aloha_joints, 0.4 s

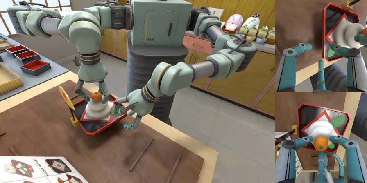R joints 96 60 -91 121 131 -112 -9, 414 -288 163, 1 0 -100, -31 95 0, 53, tips 0 -35 146, 30 18 147, -30 17 147. L joints 85 2 -94 76 -93 70 -59, 469 -183 106, -17 -50 -85, -27 -81 53, 60, tips 0 37 147, 33 -19 147, -34 -19 147. Torso joints 344. Base. Camera 816 -183 515, -77 10 -63, 8 100 5
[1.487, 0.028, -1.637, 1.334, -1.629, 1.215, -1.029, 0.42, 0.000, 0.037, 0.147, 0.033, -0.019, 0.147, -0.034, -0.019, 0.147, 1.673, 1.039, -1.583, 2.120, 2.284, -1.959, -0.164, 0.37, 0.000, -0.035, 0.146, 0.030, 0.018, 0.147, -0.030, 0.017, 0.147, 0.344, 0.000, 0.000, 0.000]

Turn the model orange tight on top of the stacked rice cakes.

[1.273, 0.113, -1.460, 1.198, -1.426, 1.182, -1.417, 0.25, 0.000, 0.024, 0.144, 0.018, -0.011, 0.143, -0.019, -0.012, 0.143, 1.677, 1.051, -1.583, 2.127, 2.290, -1.963, -0.166, 0.38, 0.000, -0.035, 0.146, 0.030, 0.018, 0.147, -0.029, 0.017, 0.147, 0.344, 0.000, 0.000, 0.000]
